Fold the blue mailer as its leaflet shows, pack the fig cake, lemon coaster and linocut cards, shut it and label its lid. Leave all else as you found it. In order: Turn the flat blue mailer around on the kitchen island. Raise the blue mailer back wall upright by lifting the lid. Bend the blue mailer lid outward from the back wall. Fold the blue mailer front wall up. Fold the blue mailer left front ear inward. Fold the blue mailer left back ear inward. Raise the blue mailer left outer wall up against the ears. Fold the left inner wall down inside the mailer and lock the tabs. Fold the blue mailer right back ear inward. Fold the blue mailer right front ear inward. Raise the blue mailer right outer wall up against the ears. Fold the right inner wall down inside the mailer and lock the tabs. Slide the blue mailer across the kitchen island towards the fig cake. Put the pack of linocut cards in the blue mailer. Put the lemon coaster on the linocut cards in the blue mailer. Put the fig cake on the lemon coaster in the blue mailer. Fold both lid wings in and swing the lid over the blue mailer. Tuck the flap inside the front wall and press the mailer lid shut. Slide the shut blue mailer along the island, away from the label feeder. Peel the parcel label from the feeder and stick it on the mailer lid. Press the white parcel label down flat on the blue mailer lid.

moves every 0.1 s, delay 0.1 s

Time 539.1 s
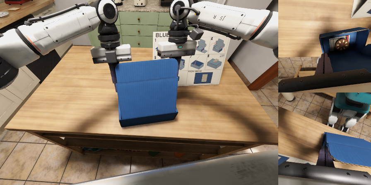C552 R533594335505592461402498482002e585533311 L476594327506592462599498513002e423538296 E491552

R499519509491501498500e474506509 L499518507490499499500
R499515506495501498500e483498504 L499514505494499500500
R500511504500501499500 L499510503499500500500
R500507502503501500500 L500506502502500500500
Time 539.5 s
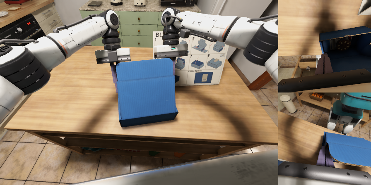C552 R532599337508585448401499483002e574535314 L475598329509585449599498514002e434541297 E491552

hold
L500505502
L500505502503500501514
hold
hold
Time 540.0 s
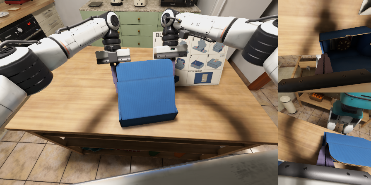C552 R533599337508585448401499483002e574535314 L475599329508585448599499514002e435541297 E491552

hold
hold
hold
L500498502
